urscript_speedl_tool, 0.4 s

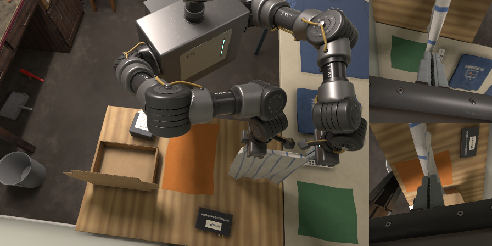R 220 821 255, 1 100 0, -13 0 -99, 2. L 419 821 230, -1 100 0, 13 0 99, 2. Base. Camera 1295, 1 92 39, 100 -1 0

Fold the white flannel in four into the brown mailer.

speedl(in_tool([0.000, -0.005, 0.006, 0.00, 0.00, 0.00]), a=5) # right
rq_move(255) # right
speedl(in_tool([0.001, 0.007, 0.019, 0.00, 0.00, 0.00]), a=5) # left
rq_move(245) # left
set_base([0.000, 0.000, 0.000])
